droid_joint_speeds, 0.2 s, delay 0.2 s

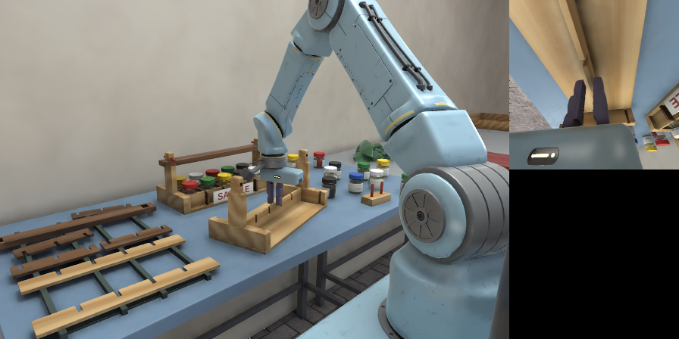R joints 22 41 7 104 -19 41 54, 548 -149 59, -1 -1 -100, 96 27 -1, 13. Torso joints 519. Base. Camera -94 486 383, 72 -64 -26, -67 -75 0

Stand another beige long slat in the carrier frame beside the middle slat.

[-0.47, -0.08, -0.05, -0.21, -0.06, 0.61, 0.29, 0.74, -0.001, 0.000, 0.000, 0.00]
